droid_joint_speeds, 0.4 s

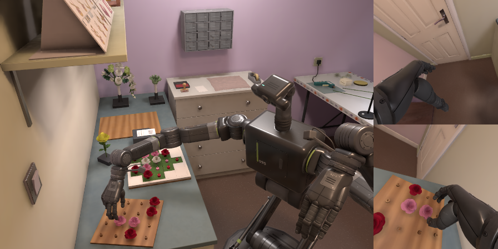R joints 82 47 -59 63 84 -65 -22, 666 -347 91, -1 0 -100, 85 52 -1, 53, tips 15 13 124, 24 81 126, 7 81 126, -9 40 66, -21 39 59. L joints 115 57 -47 99 82 -115 36, 455 331 419, 0 0 -100, -100 0 0, 96, tips 15 12 123, 21 -106 124, 4 -106 125, -13 -107 122, -28 -104 102. Torso joints 179. Base. Camera 1027 518 973, -58 -66 -48, -75 67 -3

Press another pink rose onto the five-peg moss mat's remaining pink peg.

[-0.01, -0.03, 0.00, -0.04, 0.00, 0.02, -0.03, 0.44, 0.000, 0.000, 0.000, 0.000, 0.000, 0.000, 0.000, 0.000, 0.000, 0.000, 0.000, 0.000, 0.000, 0.000, 0.000, 0.00, 0.00, 0.00, 0.00, 0.00, 0.00, 0.00, 0.00, 0.000, 0.000, 0.000, 0.000, 0.000, 0.000, 0.000, 0.000, 0.000, 0.000, 0.000, 0.000, 0.000, 0.000, 0.000, 0.000, 0.000, 0.000, 0.000]
